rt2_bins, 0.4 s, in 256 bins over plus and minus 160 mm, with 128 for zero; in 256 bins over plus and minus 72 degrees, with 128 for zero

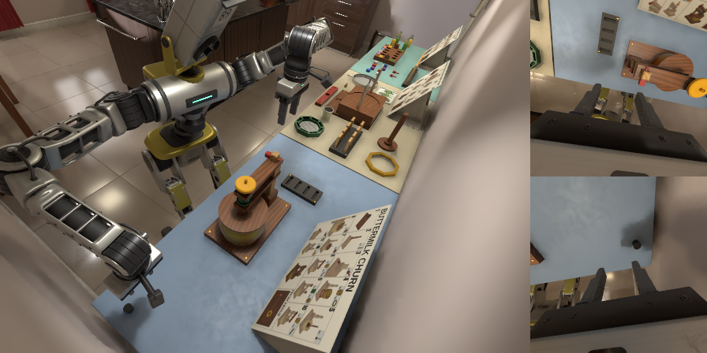R 431 -411 919, -20 -6 -98, 27 -96 0, 46. L 361 134 1141, 1 0 -100, 23 -97 0, 60. Base. Camera 749 -394 1581, -42 52 -74, 68 72 12

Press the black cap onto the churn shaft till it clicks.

0 127 90 79 128 128 124 147 128 128 128 128 128 128 115 128 128 128
